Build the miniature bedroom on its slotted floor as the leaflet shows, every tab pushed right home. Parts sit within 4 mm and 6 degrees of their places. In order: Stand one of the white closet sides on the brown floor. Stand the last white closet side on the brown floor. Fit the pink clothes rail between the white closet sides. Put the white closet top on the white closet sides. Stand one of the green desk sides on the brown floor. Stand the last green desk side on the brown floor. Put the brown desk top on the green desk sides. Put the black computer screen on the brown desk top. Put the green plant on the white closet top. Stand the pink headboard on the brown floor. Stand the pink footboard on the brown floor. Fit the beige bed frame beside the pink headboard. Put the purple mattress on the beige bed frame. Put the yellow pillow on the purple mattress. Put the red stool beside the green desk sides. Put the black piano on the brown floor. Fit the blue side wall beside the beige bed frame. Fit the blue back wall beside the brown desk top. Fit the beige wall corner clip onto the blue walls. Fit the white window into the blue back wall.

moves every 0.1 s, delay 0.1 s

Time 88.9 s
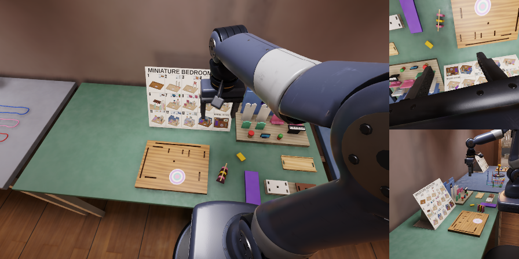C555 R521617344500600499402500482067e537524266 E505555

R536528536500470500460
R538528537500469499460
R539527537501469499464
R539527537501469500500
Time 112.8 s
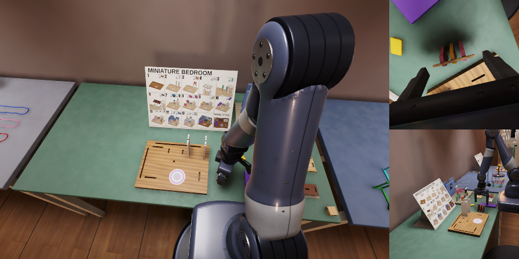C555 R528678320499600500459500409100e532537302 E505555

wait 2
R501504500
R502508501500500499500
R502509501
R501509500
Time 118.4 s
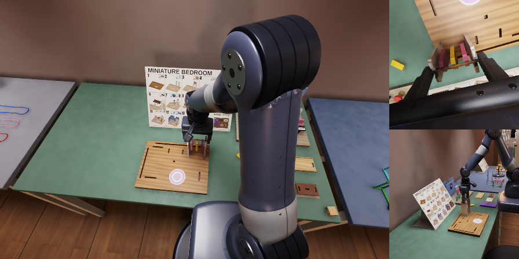C555 R501664346499600499401500511083e521537300 E505555

R501507500
R501506499
hold
hold
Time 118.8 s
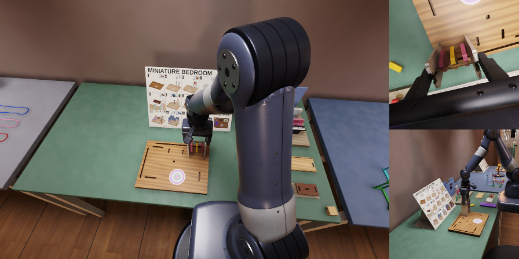C555 R501667346500600499401500511083e520538301 E505555

hold
R500500499500500500510
R500499499500500500509
hold
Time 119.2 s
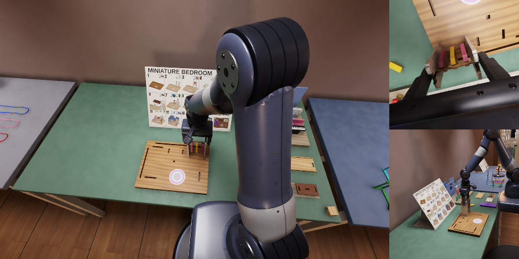C555 R501667346500600499401500511092e520538301 E505555

R501498500
R501497500
R501494500
R501486499
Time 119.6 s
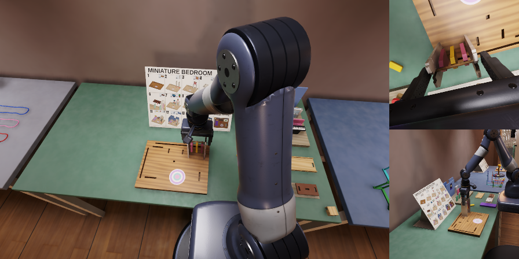C555 R501665346500600499401500511092e520538300 E505555

R502478499
R506471498501502501500
R512470495500506500500
R522476491500511500500
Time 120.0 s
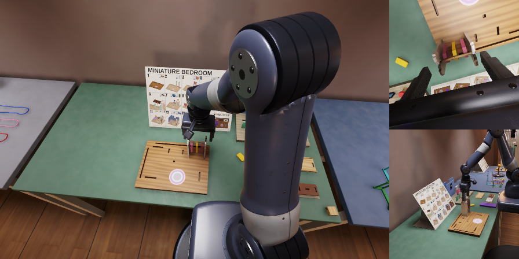C555 R503654346499600500401499515092e525533292 E505555

R533485487500516500500
R544495482500522500500
R552504479500527500500
R555511477500528500500
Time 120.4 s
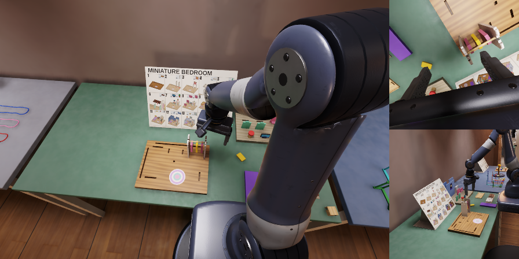C555 R521651339499600500411499545092e533528284 E505555

R555516476500527499500
R553519475500526499500
R552521475500526500500
R551524475499526500500
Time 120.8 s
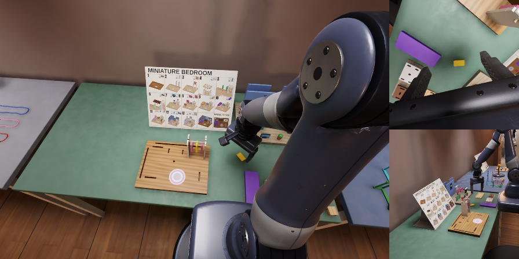C555 R544659328498600501436498577092e541528283 E505555

R550526474499525499500
R548527475500525499500
R548529476500525499500
R547531477500524499500
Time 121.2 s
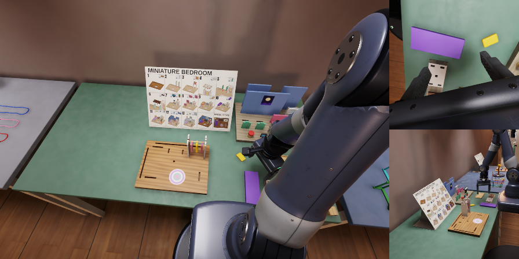C555 R568673316498600500474499596092e555532291 E505555

R545533478500524499500
R540532481499522499500
R533528486499519499500
R523523492500513499500
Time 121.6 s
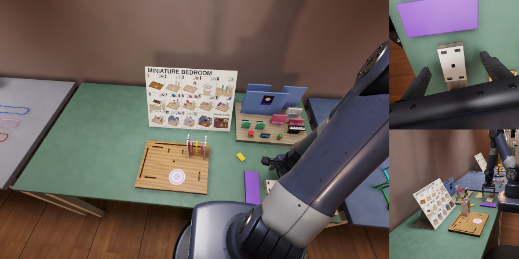C555 R582685309499600500502500600092e574542298 E505555

R514517496500508499500
R507509499
hold
hold
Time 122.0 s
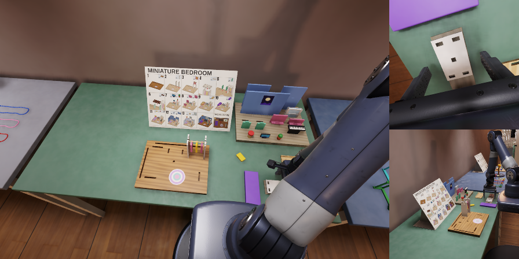C555 R586689308499600500509500600092e580546300 E505555

hold
hold
hold
R499500500
hold
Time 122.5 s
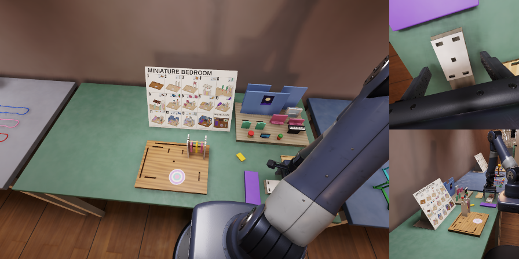C555 R586689308500600500509500600092e579546300 E505555

hold
hold
R499507500500500500480
R499513500
R499514500
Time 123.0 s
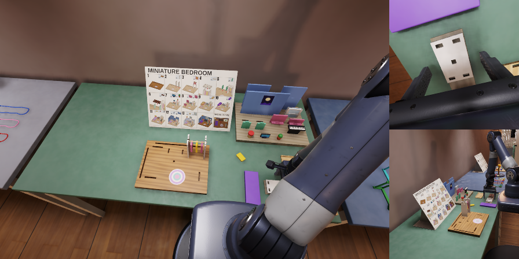C555 R586692308499600500509500600081e581549303 E505555

R499511500
hold
R500501500
hold
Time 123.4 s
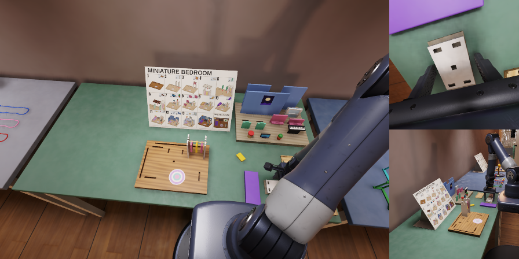C555 R586695308500600500509500600072e583552305 E505555

hold
R500500499500500500460
R500500499500500500460
R500499499500500500460
R500499500500500500460
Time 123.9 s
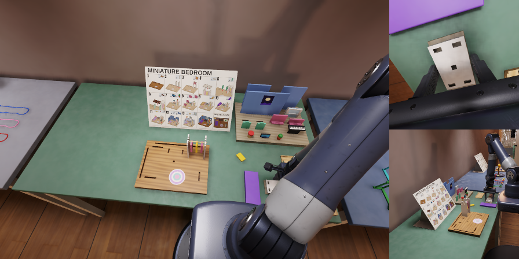C555 R586695308499600500509500600056e583552305 E505555

R500500500500500500490
R500500500500500500490
R500495500500500500490
R500487499
R499478499
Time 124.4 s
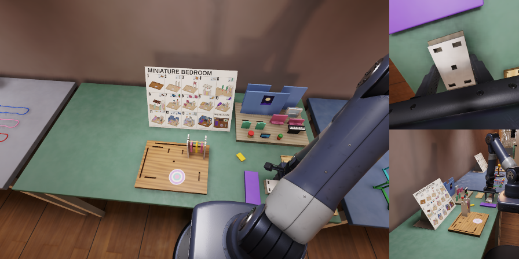C555 R586694308499600500509500600055e581549303 E505555

R499473499
R499477499
R500489499
hold
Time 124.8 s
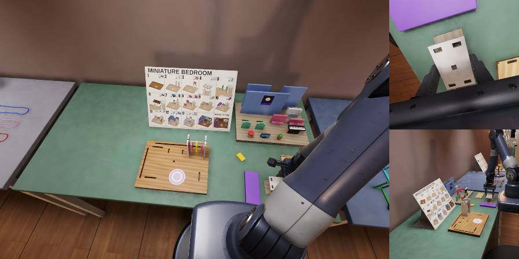C555 R585684308500600500509500600055e575542297 E505555

hold
hold
R492491503
R483480507
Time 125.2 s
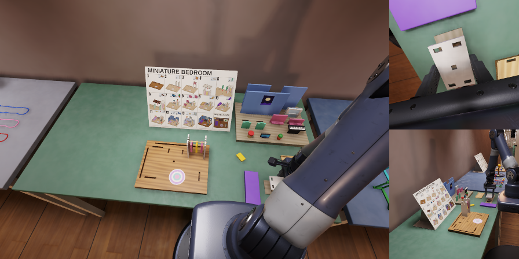C555 R585684308499600500509500600055e573541296 E505555

R470472512
R459467516
R453467519
R451469521
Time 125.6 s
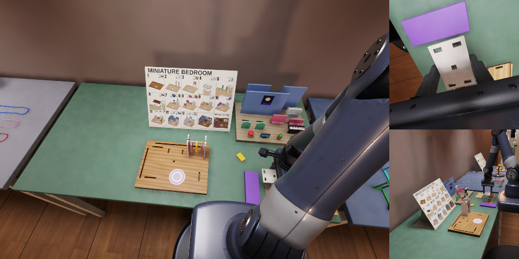C555 R571671315500600500509500600055e555531288 E505555

R449471523
R448473524
R447477525500501501500
R446481525
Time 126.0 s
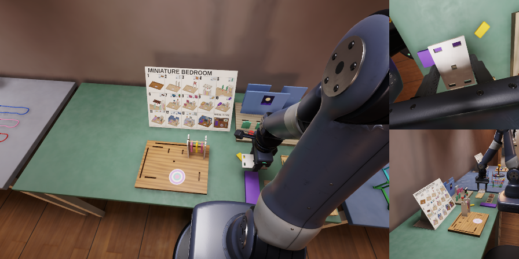C555 R548658325501600500509500600055e541527280 E505555

R444485526
R444488527
R444494527
R444500526
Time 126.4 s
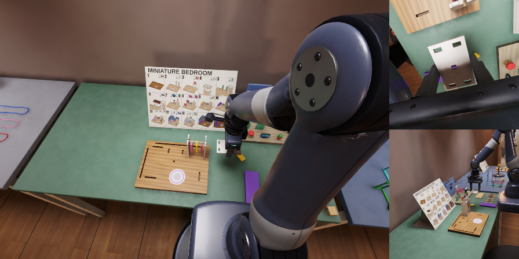C555 R524652336501600500510500600055e533528284 E505555

R449507524
R457512520
R470514513
R482513507
